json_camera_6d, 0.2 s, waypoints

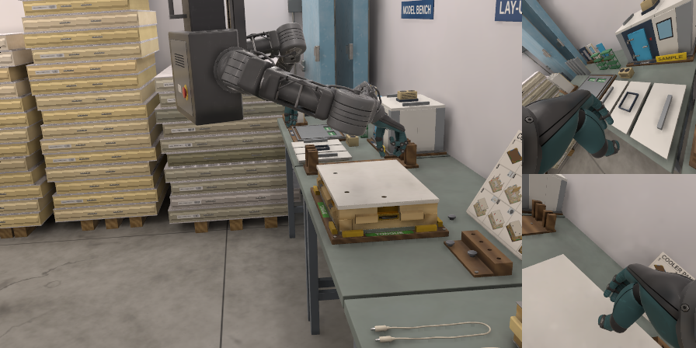R 422 -71 1702, 5 96 29, 97 -12 21, 34, tips 15 23 124, 23 71 126, 6 71 125, -10 40 66. L 134 -227 2330, 6 95 30, -51 29 -81, 30, tips 15 -24 124, 21 -69 125, 4 -69 125, -13 -69 122. Base. Camera 657, -6 -95 -30
{"right": {"position": [0.422, -0.071, 1.702], "rotation": [-0.235, -0.272, 0.933, 0.971, -0.118, 0.210], "gripper": 0.034, "thumb": [0.015, 0.023, 0.124], "index": [0.023, 0.071, 0.126], "middle": [0.006, 0.071, 0.125], "ring": [-0.010, 0.040, 0.066]}, "left": {"position": [0.134, -0.227, 2.330], "rotation": [0.860, 0.100, -0.501, -0.507, 0.289, -0.812], "gripper": 0.030, "thumb": [0.015, -0.024, 0.124], "index": [0.021, -0.069, 0.125], "middle": [0.004, -0.069, 0.125], "ring": [-0.013, -0.069, 0.122]}, "base": [0.000, 0.000, 0.000]}

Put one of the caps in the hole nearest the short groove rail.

{"right": {"position": [0.550, -0.012, 1.676], "rotation": [-0.372, -0.255, 0.892, 0.926, -0.163, 0.340], "gripper": 0.034, "thumb": [0.015, 0.022, 0.124], "index": [0.023, 0.072, 0.126], "middle": [0.006, 0.071, 0.125], "ring": [-0.010, 0.040, 0.066]}, "left": {"position": [0.134, -0.227, 2.330], "rotation": [0.861, 0.095, -0.499, -0.504, 0.282, -0.816], "gripper": 0.031, "thumb": [0.015, -0.024, 0.124], "index": [0.021, -0.070, 0.125], "middle": [0.004, -0.069, 0.125], "ring": [-0.012, -0.071, 0.121]}, "base": [0.000, 0.000, 0.000]}
